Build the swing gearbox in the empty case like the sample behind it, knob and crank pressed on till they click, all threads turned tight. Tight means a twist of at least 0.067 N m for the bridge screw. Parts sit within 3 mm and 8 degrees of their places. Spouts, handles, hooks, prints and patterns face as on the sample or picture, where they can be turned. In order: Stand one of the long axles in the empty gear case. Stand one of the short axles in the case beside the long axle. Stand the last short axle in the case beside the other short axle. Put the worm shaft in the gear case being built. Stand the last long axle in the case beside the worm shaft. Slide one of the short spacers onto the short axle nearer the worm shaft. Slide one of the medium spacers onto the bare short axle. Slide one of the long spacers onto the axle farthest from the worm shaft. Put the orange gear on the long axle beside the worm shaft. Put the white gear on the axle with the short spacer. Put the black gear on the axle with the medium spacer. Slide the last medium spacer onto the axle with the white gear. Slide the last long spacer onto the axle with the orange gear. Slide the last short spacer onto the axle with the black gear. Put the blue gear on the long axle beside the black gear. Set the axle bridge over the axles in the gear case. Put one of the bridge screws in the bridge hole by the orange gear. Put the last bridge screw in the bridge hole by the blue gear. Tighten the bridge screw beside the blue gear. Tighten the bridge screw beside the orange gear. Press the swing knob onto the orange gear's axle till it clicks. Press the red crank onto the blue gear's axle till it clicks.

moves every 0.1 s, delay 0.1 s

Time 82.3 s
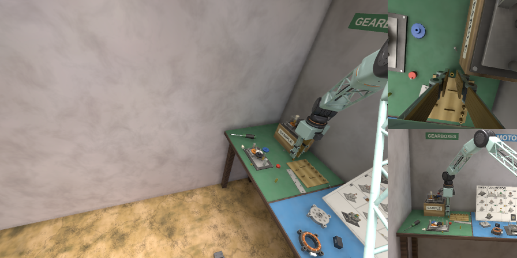C539 R664681409500600500597500525021e622518332

R500516500
R500511500
R500505501
R500502500
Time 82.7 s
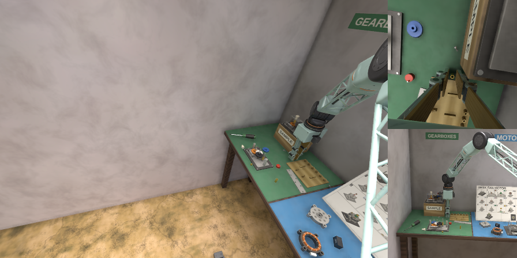C539 R664687409500600500597500524021e623521334

hold
R500500500500500500479
hold
hold
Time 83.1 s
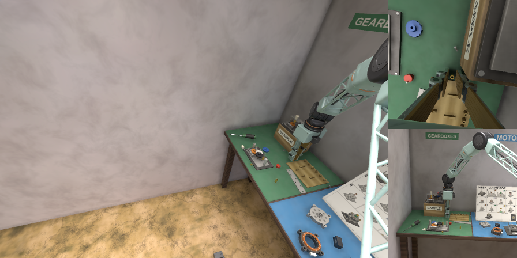C539 R664687409500600500597500524021e623522334

hold
hold
hold
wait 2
R492487500500504500500
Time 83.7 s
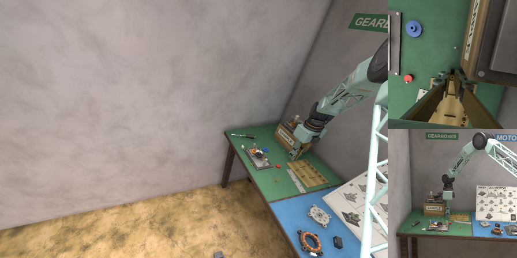C539 R664687409500600500597500524010e623522334

R482475500500509500500
R467470499500514499500
R457476500499517500500
R451479501499519501500
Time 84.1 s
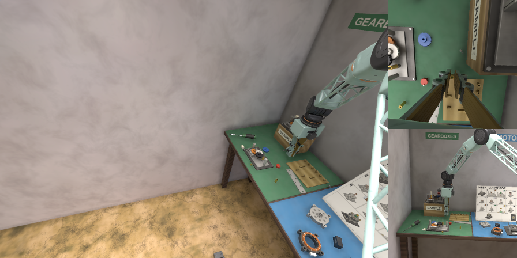C539 R654678409501600501600499507010e617513331

R450479503499519501500
R449481505499518501500
R449483506499518502500
R449485508499516502500
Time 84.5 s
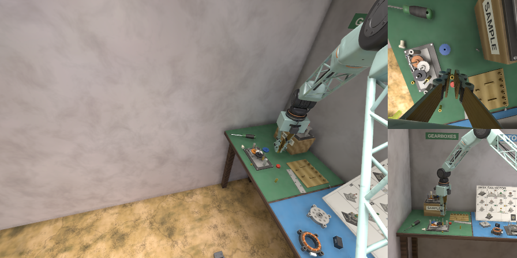C539 R631669410502600501598499478010e602503330

R451488510499513502500
R461499513499507501500
R474510513
R487516508500500502500
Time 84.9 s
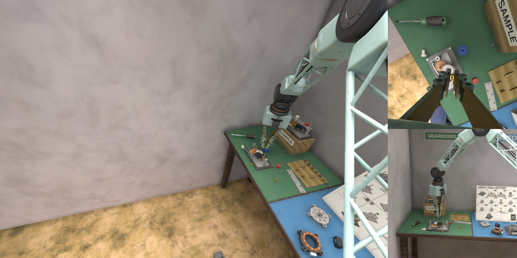C539 R612666415502600500593498463010e589500332

R496513502
R501508500
hold
hold
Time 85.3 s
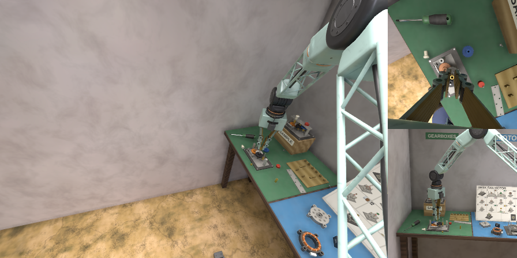C539 R610671416500600500593500463010e588503335

hold
R500506500
R500512500
R500512500
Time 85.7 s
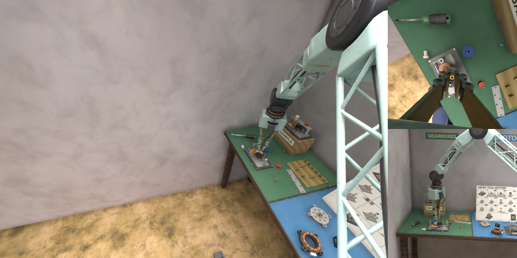C539 R610672416500600500593500463010e589504335

R500507499
R500503499
hold
hold
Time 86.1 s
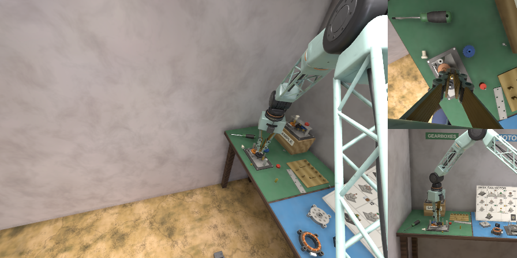C539 R610675416500600500593500463010e589506337

hold
R500501500500500500510
R500501500500500500506
hold
hold
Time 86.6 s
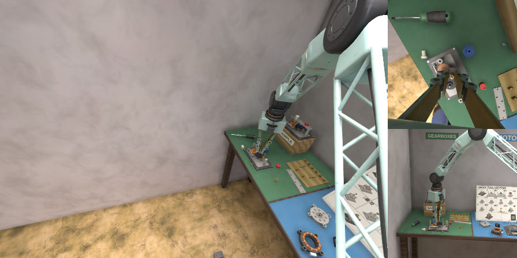C539 R610675416500600500593500463020e589506337

hold
R500500501
R500492500500498500500
R500478497500496500500
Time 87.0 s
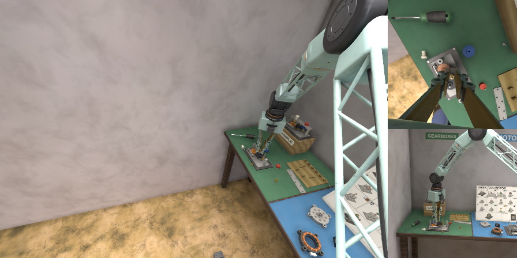C539 R610675416500600500593500464016e589506337

R503471485500491500505
R507475467500485500500
R510487455500482500500
R510497450499481500500
